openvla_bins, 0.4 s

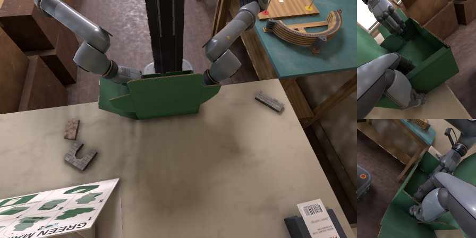R -172 -122 806, -1 46 89, 99 -11 7, 0, tips 17 36 123, 24 51 124, 6 50 124, -13 48 121. L 53 -88 835, 1 46 89, 99 -12 5, 40, tips 17 -22 123, 26 -78 125, 6 -78 125, -15 -75 121. Base. Camera 1520, 1 -46 -89

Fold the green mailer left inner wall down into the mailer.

128 128 128 128 128 128 0 128 128 128 128 128 128 128 128 128 128 128 128 128 128 128 128 128 128 78 128 126 128 128 133 127 128 131 127 128 128 128 128 128 128
